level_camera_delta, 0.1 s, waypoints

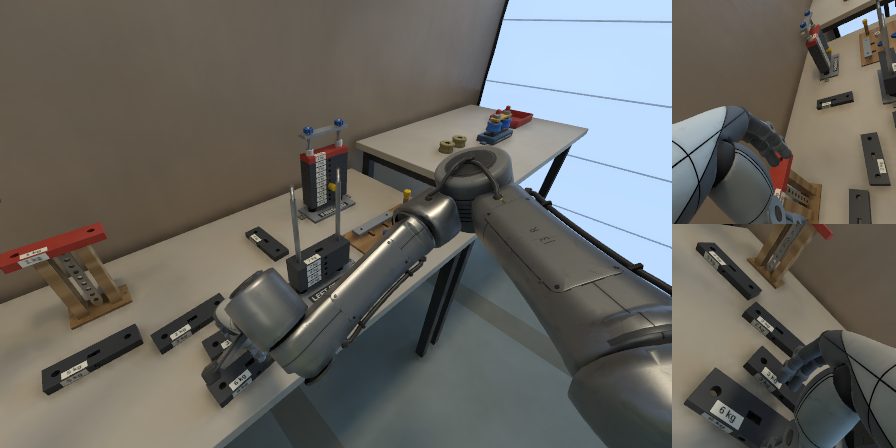R -165 496 303, 6 100 6, -74 0 67, 61, tips 12 12 134, 26 90 136, 7 90 136, -11 43 71. L -493 201 306, 0 100 0, -23 0 -97, 62, tips 12 -12 134, 26 -90 136, 7 -90 135, -11 -44 71. Base. Head -11 36. Camera 572, 0 59 81, 100 0 0

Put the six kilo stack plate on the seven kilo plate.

R497503496500500500501t500500501i499501500m500500500r500500500 L493499499499500501499t500500500i500500500m500500500r500500499 B500500500 E499500
